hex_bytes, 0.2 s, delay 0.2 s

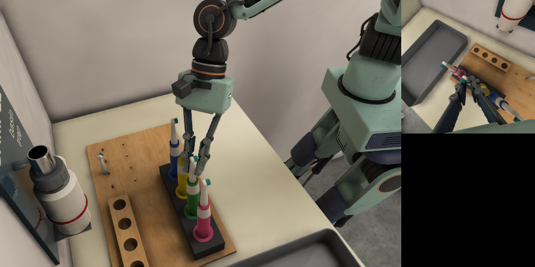R -12 514 422, -14 90 -41, -95 0 32, 12. Base. Camera 721, 0 71 70, 100 0 0

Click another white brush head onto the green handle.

7F97FD812800800800FFF800800800
